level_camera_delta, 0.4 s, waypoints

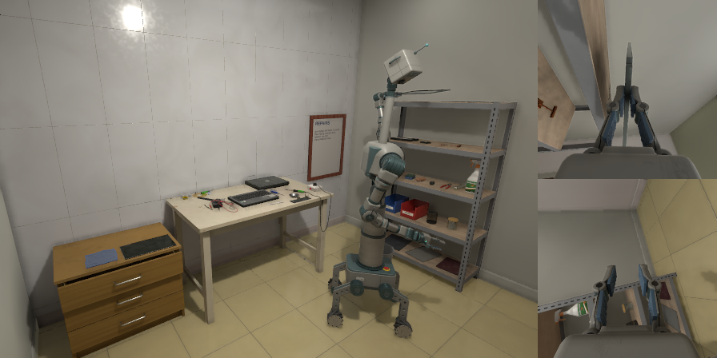R 1105 916 1712, 94 32 -11, -32 95 2, 36. L 1098 -26 2583, 92 -11 36, -11 -99 -2, 8. Base. Camera 1532, 0 27 96, 100 0 0

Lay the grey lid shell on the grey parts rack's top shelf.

R499500500 L514489569497473510493 B500500500
